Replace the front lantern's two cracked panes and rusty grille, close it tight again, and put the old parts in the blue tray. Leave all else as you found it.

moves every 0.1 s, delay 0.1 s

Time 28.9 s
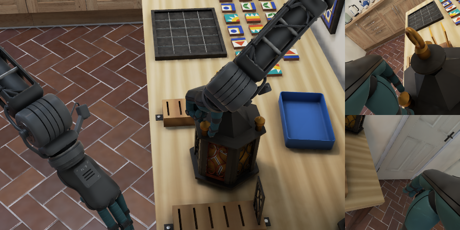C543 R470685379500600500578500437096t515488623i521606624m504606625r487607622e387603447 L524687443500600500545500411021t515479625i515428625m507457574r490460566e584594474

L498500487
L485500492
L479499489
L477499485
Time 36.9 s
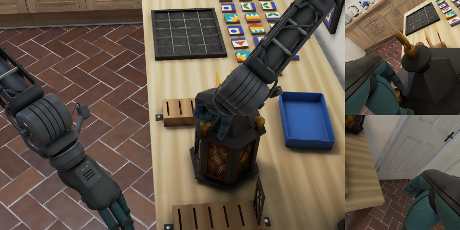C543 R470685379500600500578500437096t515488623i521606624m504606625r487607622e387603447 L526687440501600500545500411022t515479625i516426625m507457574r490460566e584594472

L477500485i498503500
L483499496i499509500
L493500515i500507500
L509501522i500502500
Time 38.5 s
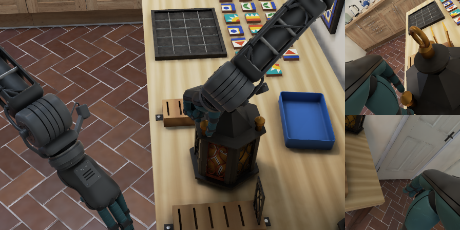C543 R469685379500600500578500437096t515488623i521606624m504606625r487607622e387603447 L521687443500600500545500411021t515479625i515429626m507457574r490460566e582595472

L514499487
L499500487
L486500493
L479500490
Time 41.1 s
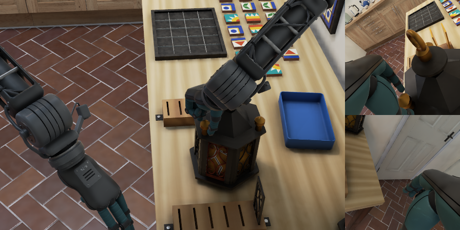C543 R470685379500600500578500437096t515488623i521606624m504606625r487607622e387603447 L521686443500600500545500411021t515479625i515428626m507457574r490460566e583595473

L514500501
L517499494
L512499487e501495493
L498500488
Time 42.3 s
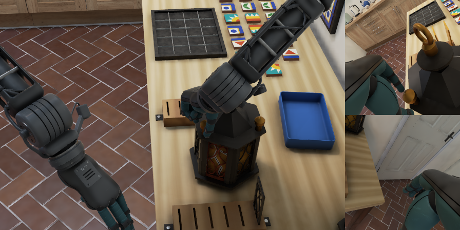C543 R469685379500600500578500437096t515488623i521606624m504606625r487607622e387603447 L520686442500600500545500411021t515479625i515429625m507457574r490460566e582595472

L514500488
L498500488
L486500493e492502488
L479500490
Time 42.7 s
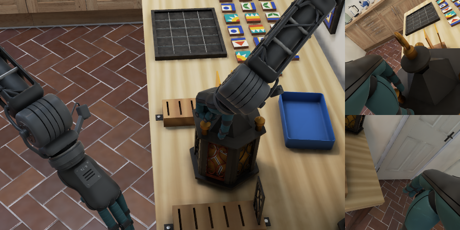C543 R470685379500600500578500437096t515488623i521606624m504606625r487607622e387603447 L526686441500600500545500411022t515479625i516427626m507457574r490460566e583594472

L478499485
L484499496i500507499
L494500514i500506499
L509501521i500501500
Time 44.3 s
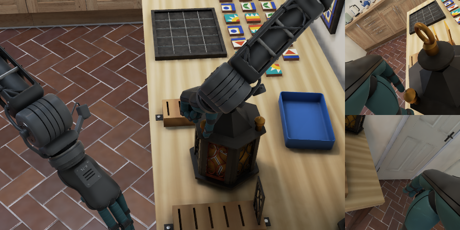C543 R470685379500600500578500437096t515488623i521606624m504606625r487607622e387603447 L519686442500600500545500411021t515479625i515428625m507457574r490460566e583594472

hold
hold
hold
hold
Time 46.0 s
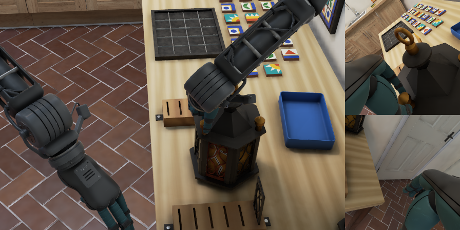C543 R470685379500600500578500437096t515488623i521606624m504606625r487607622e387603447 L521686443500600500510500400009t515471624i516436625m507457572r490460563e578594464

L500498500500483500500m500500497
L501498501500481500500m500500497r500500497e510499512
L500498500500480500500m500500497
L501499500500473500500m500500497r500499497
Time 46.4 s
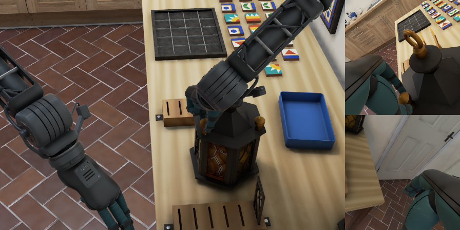C543 R470685379500600500578500437096t515488623i521606624m504606625r487607622e387603447 L521686443500600500534500406009t515470624i516436625m507456568r490460559e581594469

L500500501500464501500
L501500501499456501500m500500497
L501500500500452500500r500499499e517500543
L501500500500454500500
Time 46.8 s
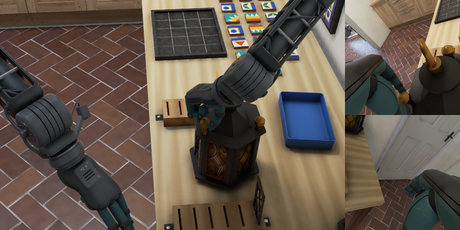C543 R470685379500600500578500437096t515488623i521606624m504606625r487607622e387603447 L521686443500600501585500447009t515470624i516436625m507456564r490459557e589595486

L500500500500461501500m500499499r500499499
L500500501499477501500
L500500500499492500500
hold
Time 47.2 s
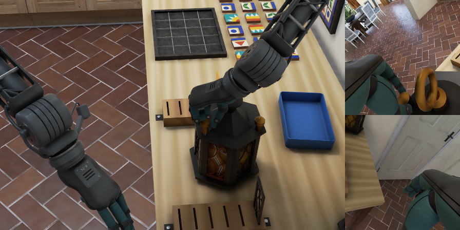C543 R470685379500600500578500437096t515488623i521606624m504606625r487607622e387603447 L521685443500600500598500482009t515470624i516436625m507455563r490458556e591595497

hold
L500496500
L500491500
L501485500
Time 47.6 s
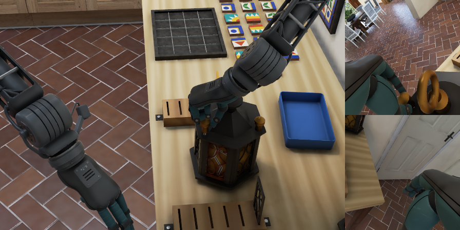C543 R470685379500600500578500437096t515488623i521606624m504606625r487607622e387603447 L521684443500600500598500482009t515470624i516436625m507455563r490458556e591594497

L501478501500499500500
L500467500500497500500
L500457501500497500500e513482506
L501451503501497500500e515478509
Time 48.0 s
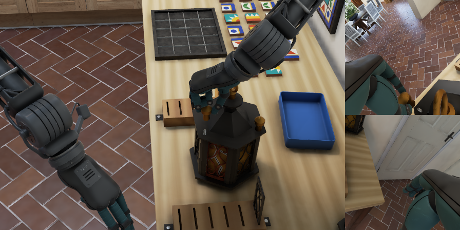C543 R470685379500600500578500437096t515488623i521606624m504606625r487607622e387603447 L521673443500600500599500484009t515470624i516436625m507455563r490458556e595591499

L503451508501496500500e514478514
L505460517500497500500
L508475527500497500500
L511497535500497501500t503484495r500499500
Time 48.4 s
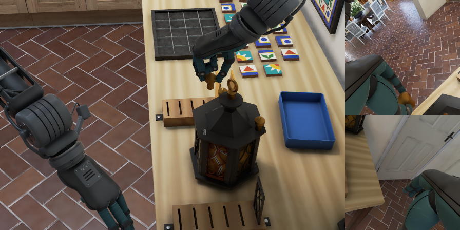C543 R470685379500600500578500437096t515488623i521606624m504606625r487607622e387603447 L523654448500600500599500489009t515470624i516436625m507455563r490458556e601581506

L513517540500497501500
L515528541501496500500
L518532538501496500500
L523533535500497500500
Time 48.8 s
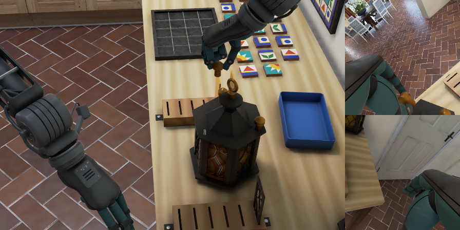C543 R470685379500600500578500437096t515488623i521606624m504606625r487607622e387603447 L528661465500600501600500495009t516470624i516436625m507455563r490457556e601576523

L527533534500497500500
L531532532500496500500
L534530529500496500500
L537529526500496499500
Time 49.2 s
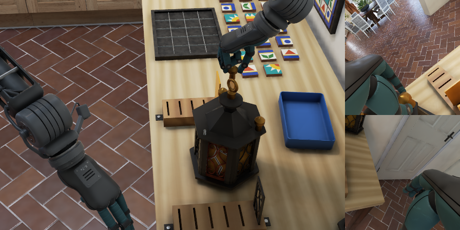C543 R470685379500600500578500437096t515488623i521606624m504606625r487607622e387603447 L540675480499600500600501500009t516470624i516436625m507455563r490457556e599572535

L538529524500496499500
L539529521500497500500
L538531519500497500500e500503498
L534536516500496500500
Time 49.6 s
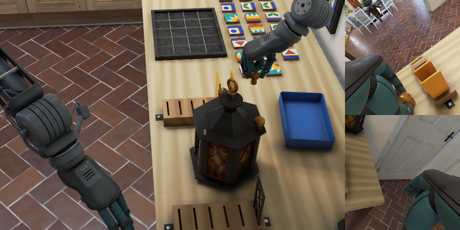C543 R470685379500600500578500437096t515488623i521606624m504606625r487607622e387603447 L559690491499600500600501506009t516470624i516436625m507455563r490457556e597570539

L529541511500496500500
L515546502500496500500
L503548493500497499500
L493548487500497499500
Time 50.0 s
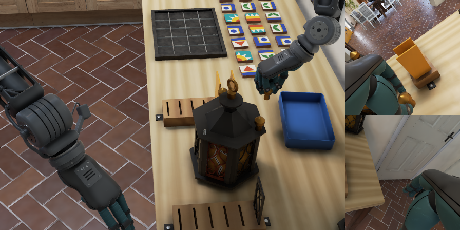C543 R470685379500600500578500437096t515488623i521606624m504606625r487607622e387603447 L566707493499600500599501512009t516470624i516436625m507455563r490457556e596578534

L489544485500497499500e484536474
L490535488500497500500e485528478
L494525493500498500500
L498517498
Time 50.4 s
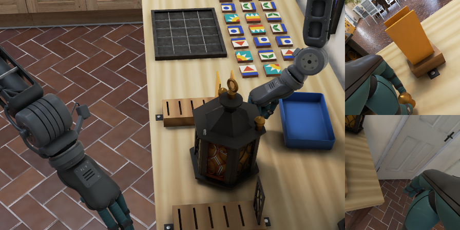C543 R470685379500600500578500437096t515488623i521606624m504606625r487607622e387603447 L563724488499600500599501516009t516470624i516436625m507455563r490457556e589594524

L499512499
L500506500
hold
L500501500
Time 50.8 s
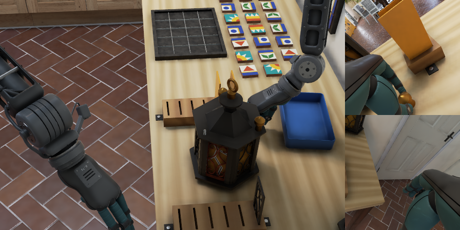C543 R470685379500600500578500437096t515488623i521606624m504606625r487607622e387603447 L562728488499600500599501516009t516471624i516437625m507455563r490457556e586599521

hold
hold
L500502499t501492498i501508498
Lt500499500i500501500
Lt500502500i500498500
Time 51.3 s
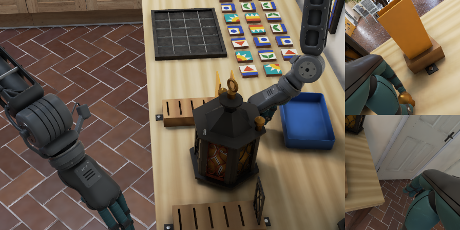C543 R470685379500600500578500437096t515488623i521606624m504606625r487607622e387603447 L562729488499600500599501516010t517471624i516436625m507455563r490457556e586599521

L500500500t500504500i500496500
L500494500t499511500i500489500m500501503r500501502
L501486500t499513500i500487500m500501506r500502506
L501474500500504500500t499509500i499491500m500500506r500503507
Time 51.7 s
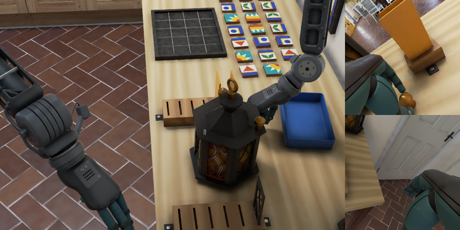C543 R470685379500600500578500437096t515488623i521606624m504606625r487607622e387603447 L562726487500600500599500516025t516481624i516426625m507456566r490458558e587597522

L501464500500508500500m500500506r500502506
L500455500500512500500m500500505r500501504e523466509
L499450500500516500500m500500504
L497449499500518500500r500500502
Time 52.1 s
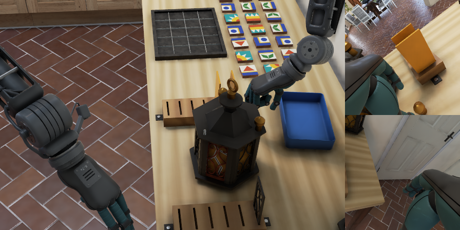C543 R470685379500600500578500437096t515488623i521606624m504606625r487607622e387603447 L562707487500600500600500499031t515485624i515422625m507456573r490460565e596583527

L493450498500518500500
L487451495501517500500
L482454491501517500500m500500501
L473462487500518500500
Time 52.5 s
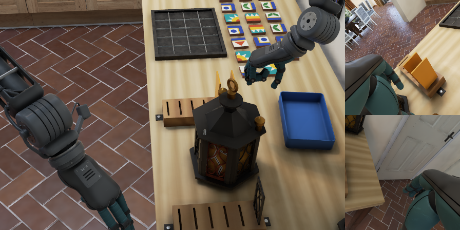C543 R470685379500600500578500437096t515488623i521606624m504606625r487607622e387603447 L558689486501600500597499476031t515485624i515422625m507456574r490460566e599574530

L464470483500518501500e506501480
L458479480501518501500
L458486479501517500500
L463495483500514500500
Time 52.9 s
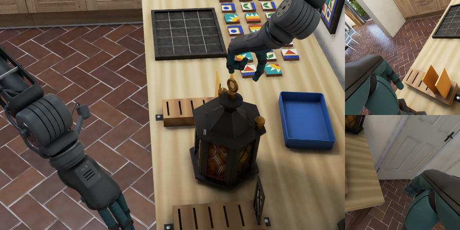C543 R470685379500600500578500437096t515488623i521606624m504606625r487607622e387603447 L543677478500600500587500451031t515485624i515422625m507456574r490460566e602574523

L472503487500511500500
L485509493500506500500
L495511497500502500500
L500508501
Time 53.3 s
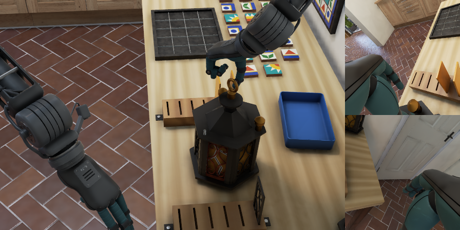C543 R470685379500600500578500437096t515488623i521606624m504606625r487607622e387603447 L533679473501600500580500439031t515485624i515422625m507456574r490460566e600583510

hold
L500500500
hold
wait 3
L500507500t500495500i500505500
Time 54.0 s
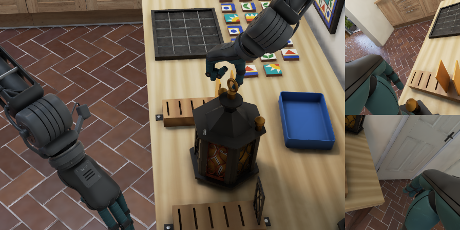C543 R470685379500600500578500437096t515488623i521606624m504606625r487607622e387603447 L533680473500600500580500439031t515485624i515422625m507456574r490460566e600583510

L499514499
L499517499
L500516499t500496500i500504500
L500510501i500504500
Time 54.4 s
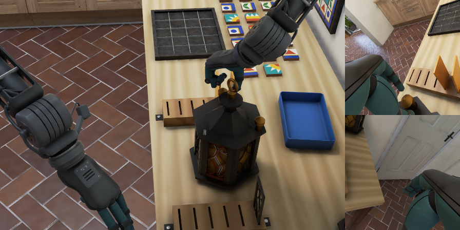C543 R470685379500600500578500437096t515488623i521606624m504606625r487607622e387603447 L533686473500600500580500439023t515480624i515427625m507456574r490460566e598586508

L499503500500500501500t500497500i500504500
Lt500497500i500504500
Lt500496500i500504500
Li500504500
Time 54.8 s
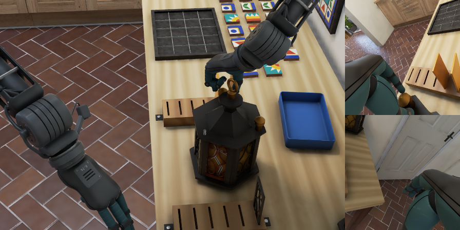C543 R470685379500600500578500437096t515488623i521606624m504606625r487607622e387603447 L533687473500600500580500439018t516477624i515432625m507456574r490460566e597587508

Lt500496500i500504500
Lt499496500i500504500
Lt499496500i500504500
Lt499500500i500501500
Lt501491497i501509497m500500498r500500499
Lt502481494i503518493m500500497r500500497
L500500500500498500500t503475491i504524490m500500497
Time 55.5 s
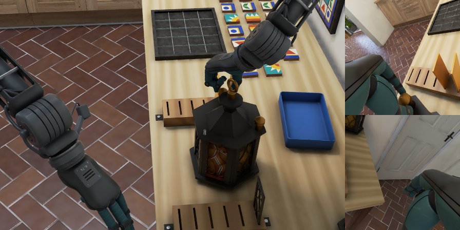C543 R470685379500600500578500437096t515488623i521606624m504606625r487607622e387603447 L533687473500600500580500439011t515473624i515437625m507456573r490460566e597587508

L500500500500484500500i504522491m500500497r500500497
L500500500500468500500t503476492i504523491m500500497r500500497
L500500501500457500500t502476492m500500497r500500497e501488538
L501500501500452500500m500500497r500500497
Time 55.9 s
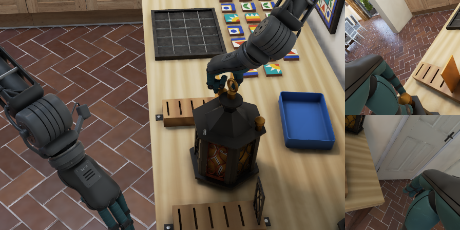C543 R470685379500600500578500437096t515488623i521606624m504606625r487607622e387603447 L533687473500600500595500468010t515472624i515438625m507456570r490460561e598585515

L501500501500453501500
L501500501499460501500m500500497r500499497
L501500501499476500500
Lt504476492m500500497
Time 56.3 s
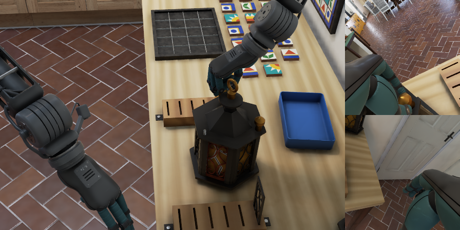C543 R470685379500600500578500437096t515488623i521606624m504606625r487607622e387603447 L533687473499600500595501531009t514471624i515437625m507456566r490459558e596580532

Lm500500497r500499499
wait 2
Lt502488497i502512496
L500501501t500501500i500501500m500500501
Lt500502500i500498500
